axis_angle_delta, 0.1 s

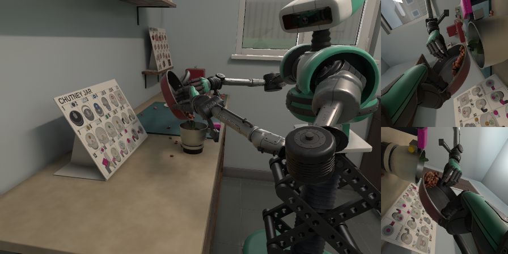R 550 -138 1006, 88 39 -28, -32 91 24, 0, tips 16 41 124, 21 53 126, 4 52 125, -12 55 121, -27 53 108. L 547 69 1007, 91 -32 -26, 26 94 -24, 0, tips 16 -40 124, 22 -52 126, 3 -52 126, -12 -54 120, -27 -58 109. Base. Camera 332 1004 1244, 16 -94 -32, -98 -17 3

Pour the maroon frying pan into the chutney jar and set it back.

right position: -0.4 0.0 0.1; rotation: 0.10 -1.00 0.00 1.5; thumb: 0.4 3.8 -2.3; index: -0.2 -2.3 -1.1; middle: 0.1 -0.9 -0.5; ring: 0.0 -0.1 0.0
left position: -0.3 -0.1 -0.2; rotation: 0.10 -1.00 0.00 1.0; thumb: 0.4 -3.7 -2.1; index: -0.3 1.9 -0.8; middle: 0.1 0.7 -0.3; ring: 0.0 0.3 -0.1; little: 0.0 0.0 0.0
